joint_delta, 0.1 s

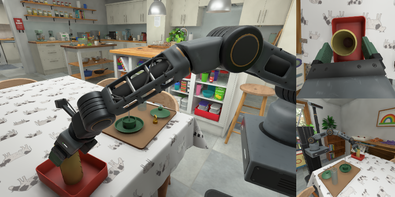R joints -39 62 57 -39 33 -118, 649 387 129, 62 6 -78, 8 -100 -1, 82. Torso joints 500. Camera 290 600 444, 41 -82 -40, -89 -45 1

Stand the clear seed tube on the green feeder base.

R488426586483498528500
